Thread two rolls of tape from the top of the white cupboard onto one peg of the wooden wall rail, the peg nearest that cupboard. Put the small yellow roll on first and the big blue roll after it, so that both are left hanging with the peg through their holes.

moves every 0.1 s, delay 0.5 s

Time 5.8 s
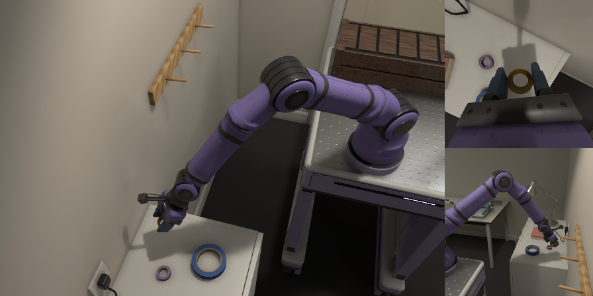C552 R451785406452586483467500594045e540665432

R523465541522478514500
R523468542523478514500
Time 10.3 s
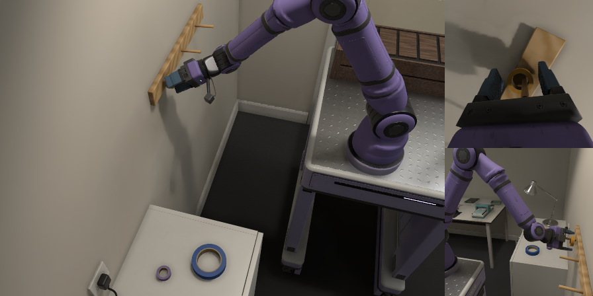C552 R459725496410539482476420445067e569630472

R533503475
R520505478
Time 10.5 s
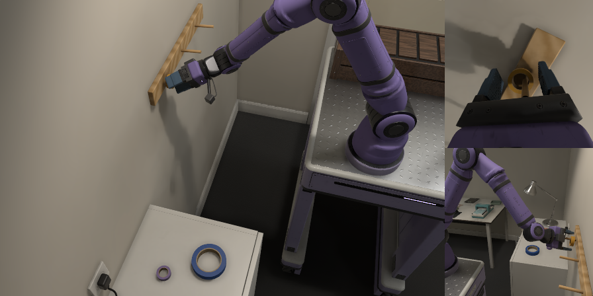C552 R459725495410539482476420445067e569630471

R509504485
R503502493
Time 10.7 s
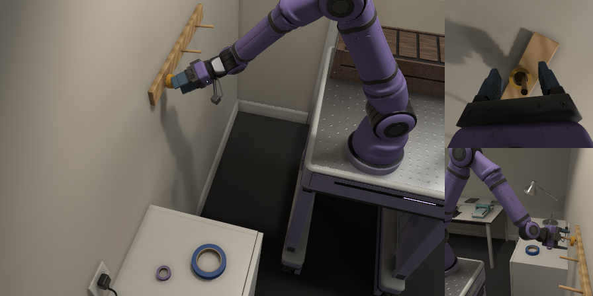C552 R466724493410539482476420445067e574627470

hold
hold
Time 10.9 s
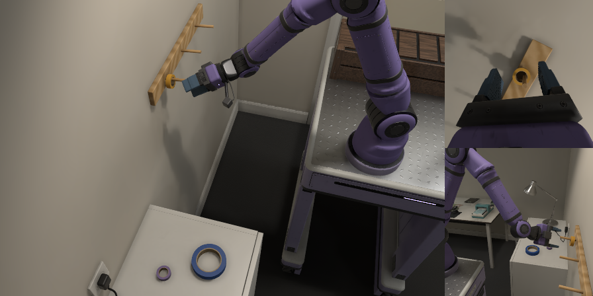C552 R475724488410539482476420445067e580624469

hold
hold
